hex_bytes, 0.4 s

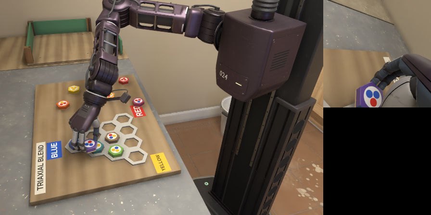R -178 559 609, 0 100 0, -53 0 -85, 35, tips 13 15 105, 20 62 106, 5 62 105, -8 34 49, -18 33 45. Base. Camera 632, 3 57 82, 100 -5 0

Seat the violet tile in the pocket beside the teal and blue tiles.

5C95408818097FC96ABF17F580F7FF80080080080080080080180B7EC7FC80D7F2800800800
